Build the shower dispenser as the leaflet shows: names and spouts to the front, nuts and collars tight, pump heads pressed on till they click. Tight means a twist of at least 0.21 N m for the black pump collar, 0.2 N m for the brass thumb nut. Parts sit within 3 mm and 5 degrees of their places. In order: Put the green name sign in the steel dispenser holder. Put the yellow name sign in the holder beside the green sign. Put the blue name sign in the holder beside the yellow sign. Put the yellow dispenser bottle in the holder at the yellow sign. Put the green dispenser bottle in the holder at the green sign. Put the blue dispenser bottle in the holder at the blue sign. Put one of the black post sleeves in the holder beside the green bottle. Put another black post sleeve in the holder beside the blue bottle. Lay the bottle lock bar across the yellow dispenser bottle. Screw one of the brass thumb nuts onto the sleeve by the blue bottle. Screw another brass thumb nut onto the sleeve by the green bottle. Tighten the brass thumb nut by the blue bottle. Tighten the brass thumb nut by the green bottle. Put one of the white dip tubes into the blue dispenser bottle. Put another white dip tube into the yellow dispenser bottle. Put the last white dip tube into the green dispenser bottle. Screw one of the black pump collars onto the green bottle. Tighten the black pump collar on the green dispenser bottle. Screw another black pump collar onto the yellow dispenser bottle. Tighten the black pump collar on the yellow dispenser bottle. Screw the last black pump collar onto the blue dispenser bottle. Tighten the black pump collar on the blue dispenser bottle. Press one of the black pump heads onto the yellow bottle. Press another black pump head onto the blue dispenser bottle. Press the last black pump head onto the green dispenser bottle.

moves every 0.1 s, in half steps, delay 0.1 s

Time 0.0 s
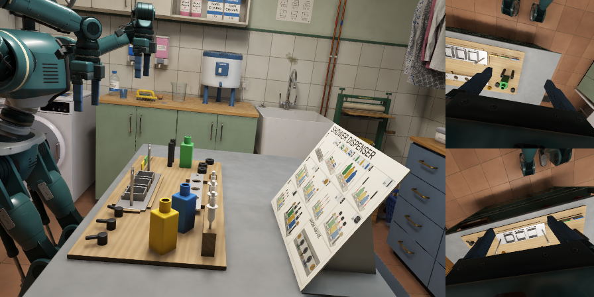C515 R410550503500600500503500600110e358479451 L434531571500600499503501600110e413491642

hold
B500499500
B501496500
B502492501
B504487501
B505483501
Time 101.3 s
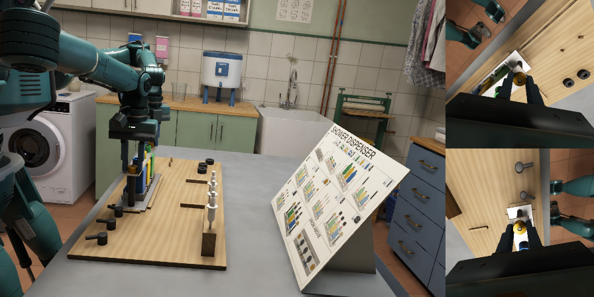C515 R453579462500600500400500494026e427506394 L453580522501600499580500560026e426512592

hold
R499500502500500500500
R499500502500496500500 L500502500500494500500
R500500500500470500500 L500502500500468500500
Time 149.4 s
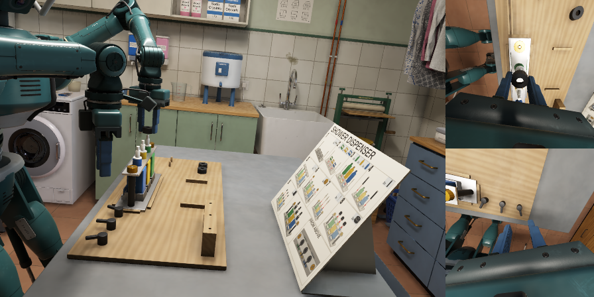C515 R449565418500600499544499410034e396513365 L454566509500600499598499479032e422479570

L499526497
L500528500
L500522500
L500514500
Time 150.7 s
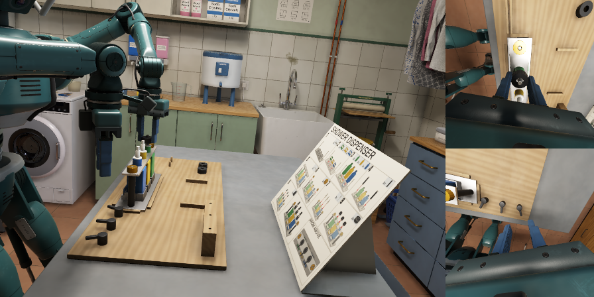C515 R449565418500600499544499410034e396513365 L453573508500600499598500479032e424482568

L500508500
L501512498
L501514498
L500512500
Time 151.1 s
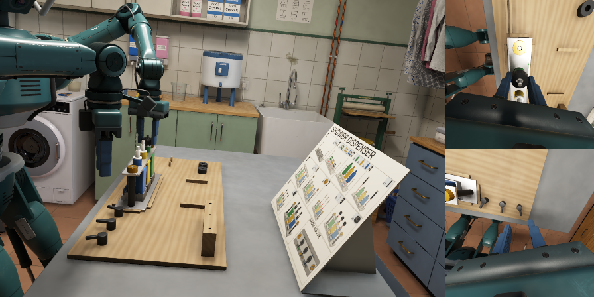C515 R449565418500600499544499410034e396513365 L453575508500600499598500479032e425482568

L499510502
L500508500500506500500
L500504500499532502500
L502502501500564500500e507514509
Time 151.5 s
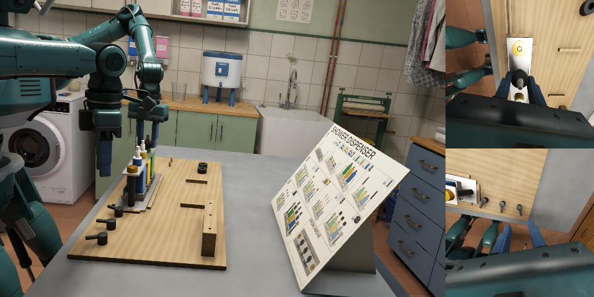C515 R449565418500600499544499410034e396513365 L453577508500600499597500477032e426484567

L502502501500592500500
L502502501500610500500
L502502501500618500500
L502502501500618500500
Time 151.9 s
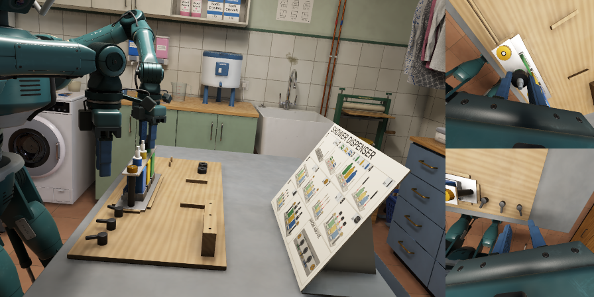C515 R449565418500600499544499410034e396513365 L453577508499600500565500424032e428488570

L503502499500616500500e507522511
L503502499500616500500
L503502499500618500500
L504502500500620500500
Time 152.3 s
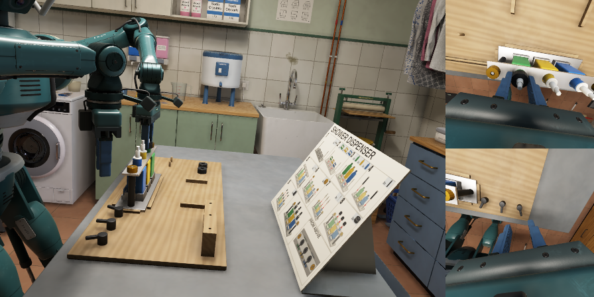C515 R449565418500600499544499410034e396513365 L453577508500600500483500402032e429494574

L504502500498618499500e505520512
L504502500498618499500
L503502499500618500500
L503502499500618500500
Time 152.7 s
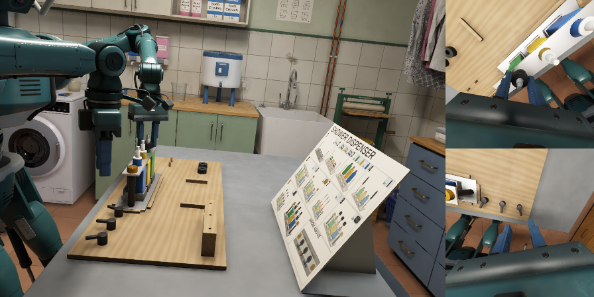C515 R449565418500600499544499410034e396513365 L453577508500600500412500452032e431499576

L503502499498616499500e502516508
L503502499498616499500
L503500499498618499500
L503500499500618500500e501512505
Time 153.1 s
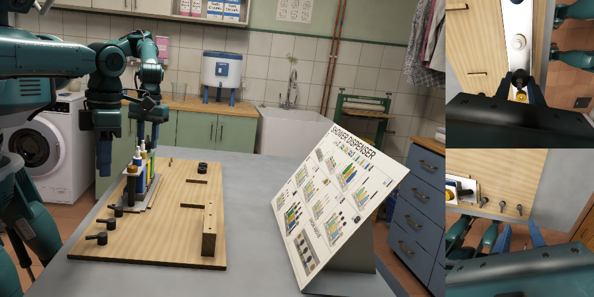C515 R449565418500600499544499410034e396513365 L454577508500600500407500537032e432503578

L502500501501618498500
L502500501499620497500
L500500500498618499500
L501500498500618500500e503510499
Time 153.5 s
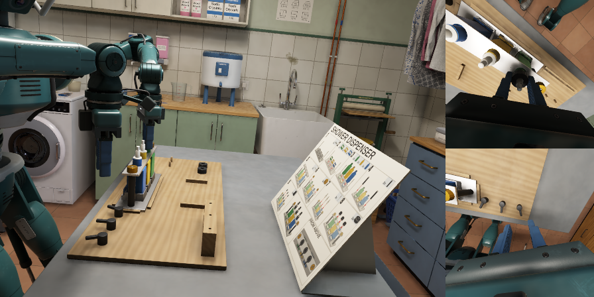C515 R449565418500600499544499410034e396513365 L454577508500600499471501596032e432507579

L501500498500618500500
L500500500500616500500
L502500501500602500500
L502500501500582500500e502504497
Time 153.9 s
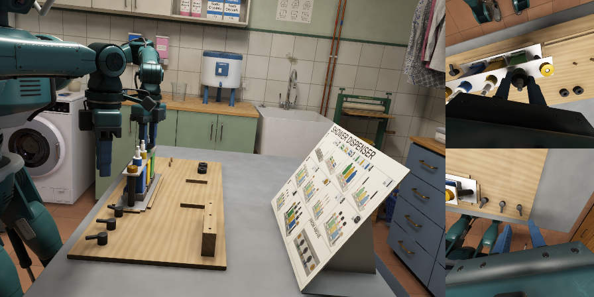C515 R449565418500600499544499410034e396513365 L454577508500600499555501584032e432510580

L502500501500548500500
hold
hold
hold
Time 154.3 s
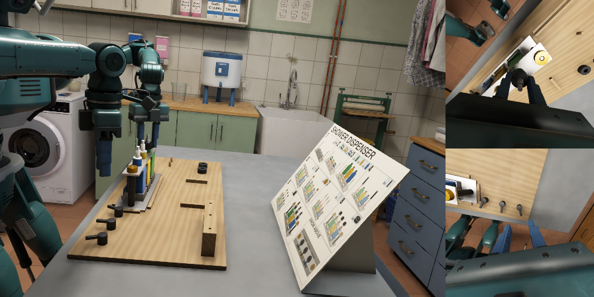C515 R449565418500600499544499410034e396513365 L454577508500600499583501556032e432510580

L502500501503500499510
hold
hold
L500500500500498500500
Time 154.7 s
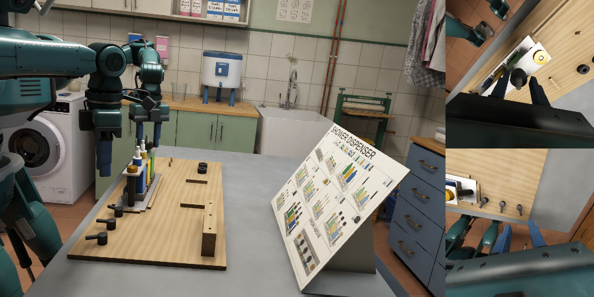C515 R449565418500600499544499410034e396513365 L454577508500600500583500556042e433510580

L500500500500482500500
L500500500500456500500
L498502499500426500500
L498500499500400500500
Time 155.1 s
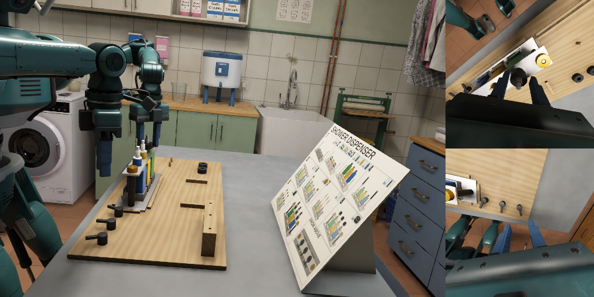C515 R449565418500600499544499410034e396513365 L454577508500600499568500574042e433510580

L500500500500388500500e498484496
L500500500501384498500
L500500500501382498500
L499500502500380500500
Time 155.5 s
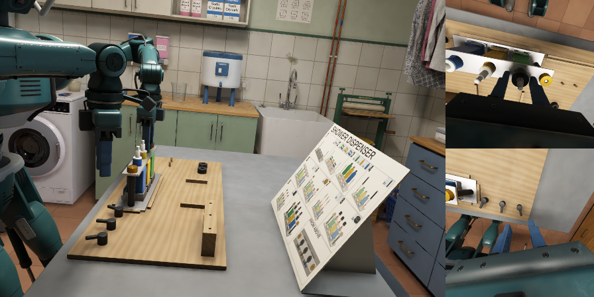C515 R449565418500600499544499410034e396513365 L454577508501600500491500600042e432507579

L499500502500382500500e498484496
L500500500500382500500
L500498500500382500500e497480494
L500500500500382500500
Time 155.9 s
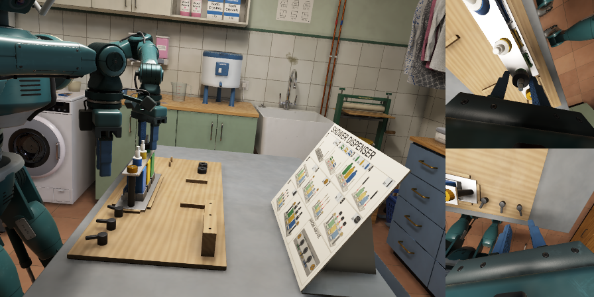C515 R449565418500600499544499410034e396513365 L454578508500600500417500555042e432504578

L500500500500382500500
L500500500500382500500e495480493
L500500500501382498500
R501500498 L498500499501382498500
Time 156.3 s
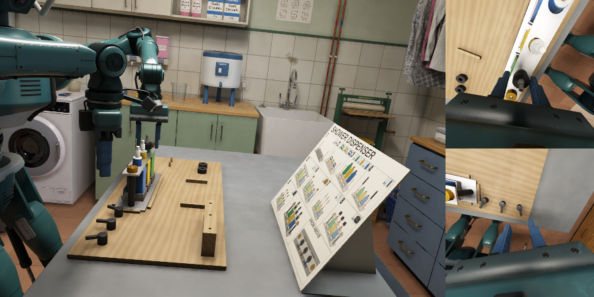C515 R449565418500600499544499410034e396513365 L454578508500600500404500470042e431500577

L498500499500382500500
L500498500500382500500e494478494
L500500500500394500500
L500500500500412500500
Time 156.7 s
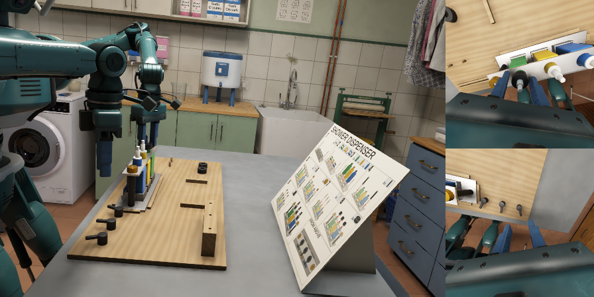C515 R449565418500600499544499410034e396513365 L454577508500600500462500408042e430496575

L500500500500440500500
L500500500500474500500
L500500500500494500500
hold
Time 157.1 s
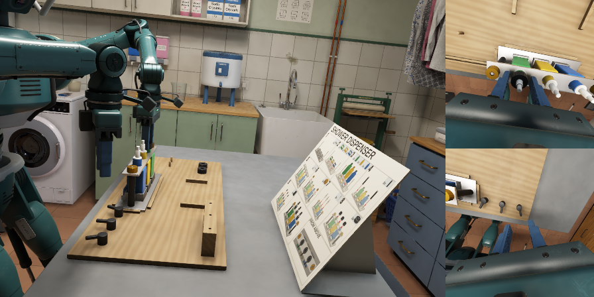C515 R449565418500600499544499410034e396513365 L454577508500600499497499400042e429494574

hold
L500500500500500500460
L500500500500500500460
L500500500500500500463
hold
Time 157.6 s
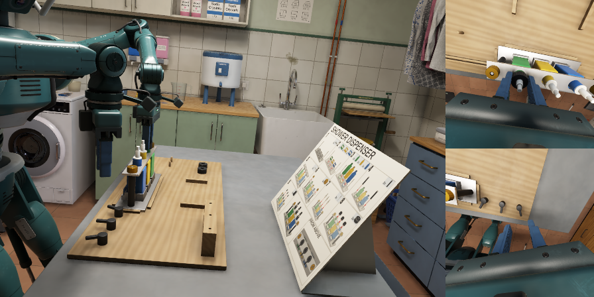C515 R449565418500600499544499410034e396513365 L454577508500600499497499400032e429494574

L500500500500518500500
L500500500500548500500e501504503
L500500500500578500500
L500500500500600500500
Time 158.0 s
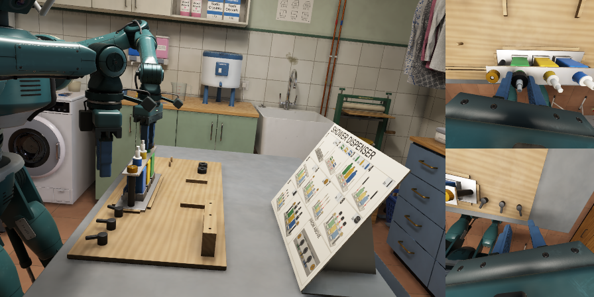C515 R449565418500600499544499410034e396513365 L454577508500600499473499404031e430495574

L502500501500612500500
L501500503500618500500e505518507
L501500503500618500500
L500500500500620500500
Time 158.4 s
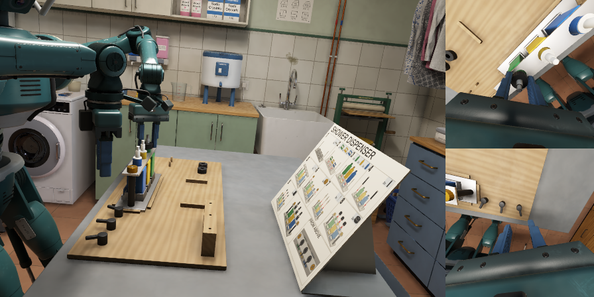C515 R449565418500600499544499410034e396513365 L454577508500600499410499456031e431499576

L500502500501618498500e503514502
L502502501501618498500
L502500501500618500500
L502500501500618500500
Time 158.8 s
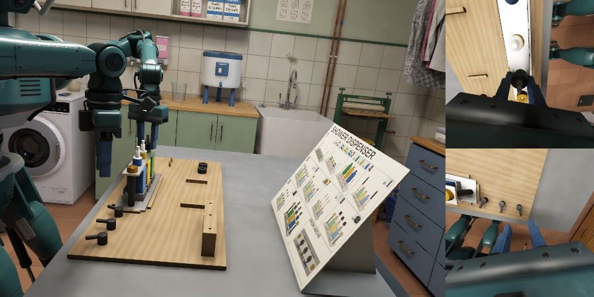C515 R449565418500600499544499410034e396513365 L453578508500600500409500542031e432503578

L503500499500618500500e502512504
L504500500500618500500
L504500500498618499500
L504500500498620499500e501510503
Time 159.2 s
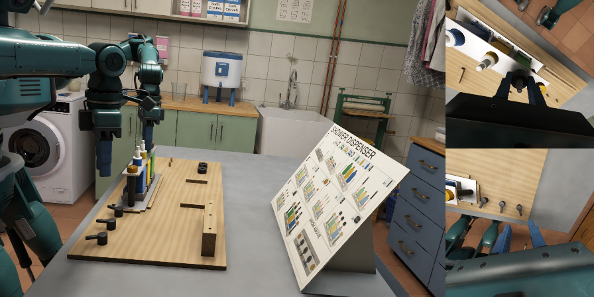C515 R449565418500600499544499410034e396513365 L453578508499600500475500597031e432507579

L504500498498618499500
L504500498498618499500
L504500498498608499500
L503500499498590499500e501504498
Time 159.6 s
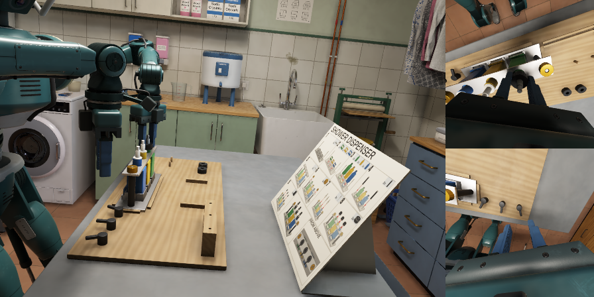C515 R449565418500600499544499410034e396513365 L453578508499600499559501581031e432510580

L504500498500562500500
L504500498501530498500
hold
hold
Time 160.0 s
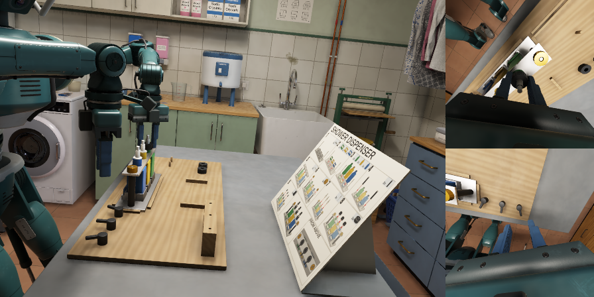C515 R449565418500600499544499410034e396513365 L453578508500600500585500553031e433510580

L503500499498500499511
hold
L501500498500498500500
hold
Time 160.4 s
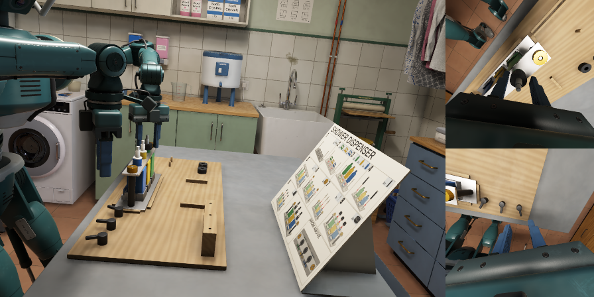C515 R449565418500600499544499410034e396513365 L454578508500600499585500553042e432510580

L498500499500494500500
L500500500500462500500
L500500500500426500500
L500500500500400500500
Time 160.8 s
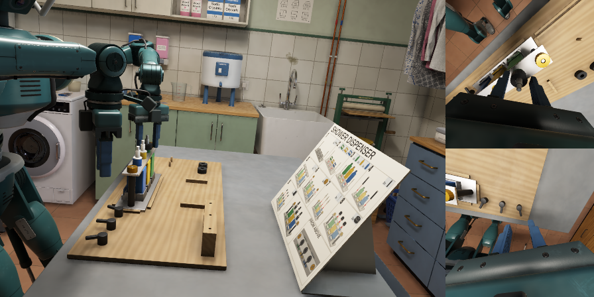C515 R449565418500600499544499410034e396513365 L454578508500600499573500569042e433510580

L500500500500388500500e498488499
L500500500501382498500
L500500500501382498500
L500500500500382500500e498484496
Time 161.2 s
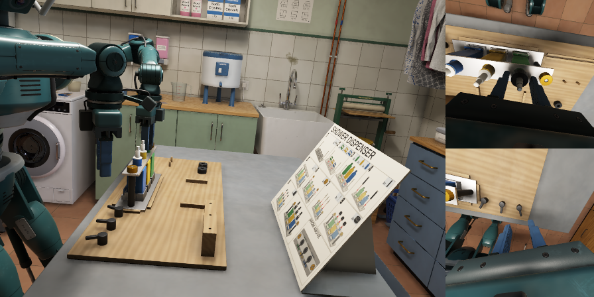C515 R449565418500600499544499410034e396513365 L454578508501600500498500600042e432508579

L500500500500382500500
L500500500500382500500
L500500500500382500500e497482494
L500500500500382500500
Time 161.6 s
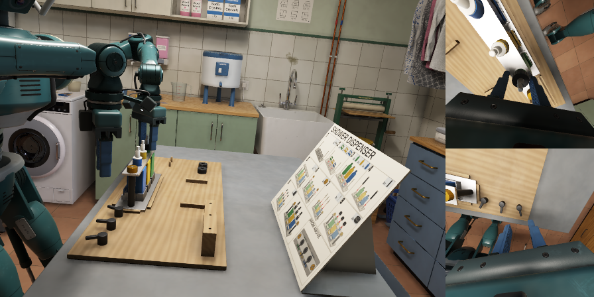C515 R449565418500600499544499410034e396513365 L454578508500600500421500562042e432505578

L500498500500382500500
L500500500500382500500
L500500500501382498500e496478491
L500500500501384498500
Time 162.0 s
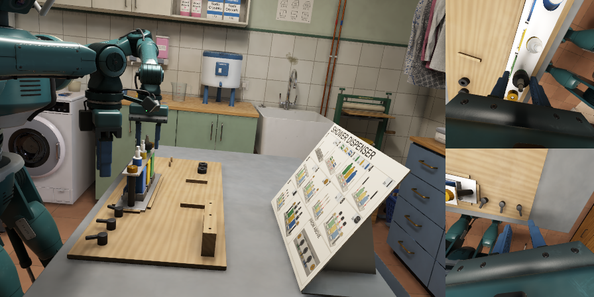C515 R449565418500600499544499410034e396513365 L454578508500600500403500477042e431502577

L500500500500382500500
L500500500500382500500
L500500500500382500500e493472489
L498500499500382500500
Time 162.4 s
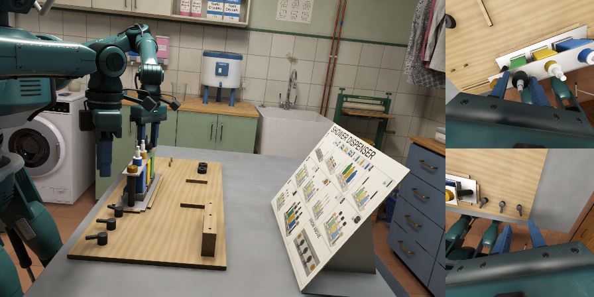C515 R449565418500600499544499410034e396513365 L454578508500600500456500410042e431498575

L500500500500384500500
L500500500500392500500
L500500500500410500500
L500500500500446500500
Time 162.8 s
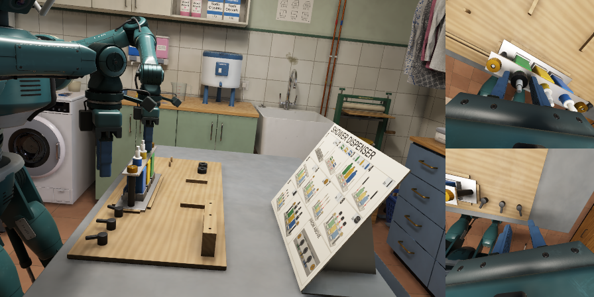C515 R449565418500600499544499410034e396513365 L454578508500600499536499407042e429492573

hold
hold
hold
L500500500500500500460
L500500500500500500460
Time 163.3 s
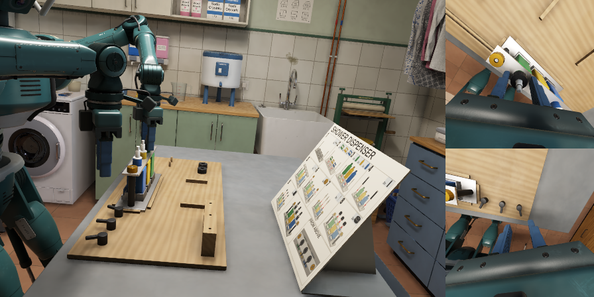C515 R449565418500600499544499410034e396513365 L454578508500600499550499413042e429491572

L500500500500500500460
hold
hold
hold
L500500500500514500500
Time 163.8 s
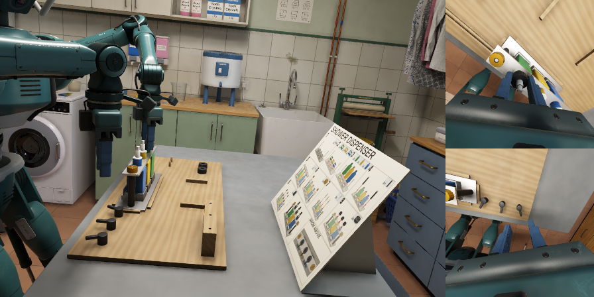C515 R449565418500600499544499410034e396513365 L454578508500600499550499413031e429491572

L500500500500542500500
L500500500500572500500
L500500500500598500500
L500500500500612500500e505518507
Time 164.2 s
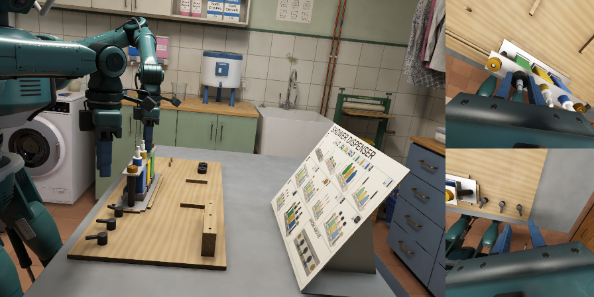C515 R449565418500600499544499410034e396513365 L454578508500600499523499403031e429493573

L499500502500618500500
L501500503501618498500
L502500501501620498500
L500500500500616500500e504514505
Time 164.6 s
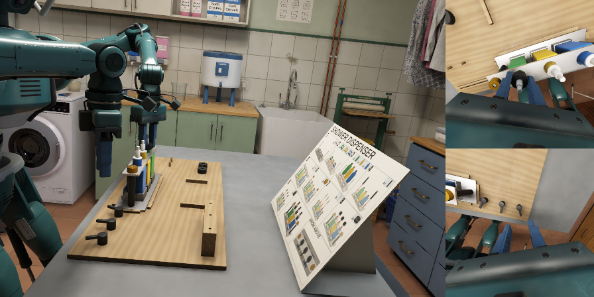C515 R449565418500600499544499410034e396513365 L454578508500600499440499420031e430498576

L502500501500618500500
L502500501501618498500
L502500501501620498500
L502500501499618497500
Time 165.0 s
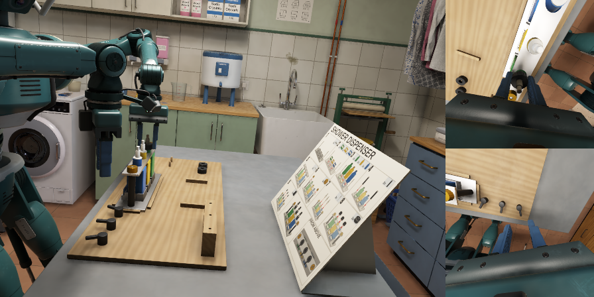C515 R449565418500600499544499410034e396513365 L453578508500600500400500495031e431502577

L502500501498618499500e501512505
L503500499498618499500
L504500500498618499500
L504500500498620499500e501514505
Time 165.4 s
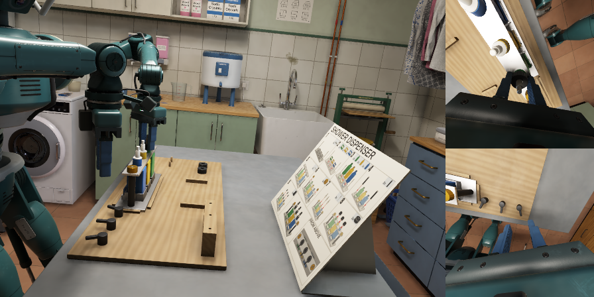C515 R449565418500600499544499410034e396513365 L453578508500600499433500574031e432506579

L504500500498620499500
L503500499501610498500
L499500497500588500500
L498500499500558500500
